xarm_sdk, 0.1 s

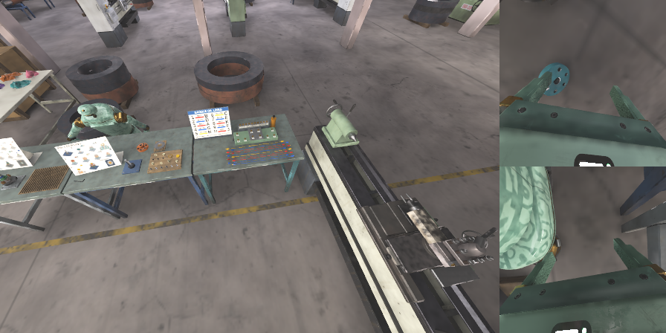R 309 -191 351, -4 41 -91, 100 9 0, 110. L 244 326 192, -6 23 -97, -24 94 24, 110. Base. Camera 2143 1540 2230, -56 8 -82, 17 98 -2
right.set_servo_cartesian([309.4, -191.0, 350.9, -180.0, -24.1, 95.0])
right.set_gripper_position(850)
left.set_servo_cartesian([244.2, 325.8, 192.3, 166.2, 0.0, -165.8])
left.set_gripper_position(850)
base.move(0.0, 0.0, 0.0)

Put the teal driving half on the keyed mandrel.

right.set_servo_cartesian([309.5, -191.1, 350.8, -179.9, -24.1, 95.0])
left.set_servo_cartesian([244.2, 325.8, 192.5, 166.2, 0.0, -165.8])
base.move(24.2, -1.7, 0.0)
